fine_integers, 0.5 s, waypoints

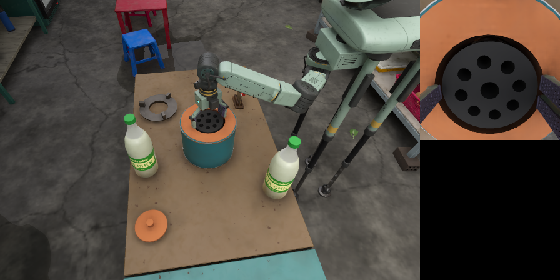R 772 235 182, 0 0 -100, -91 -41 0, 117. Base. Camera 865 914 919, -9 -62 -78, -99 14 1
77153,23480,18153,26410,-16984,-11,11706,0,0,0

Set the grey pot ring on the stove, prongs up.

77231,23274,19081,26416,-16994,-9,8000,6,-4,1
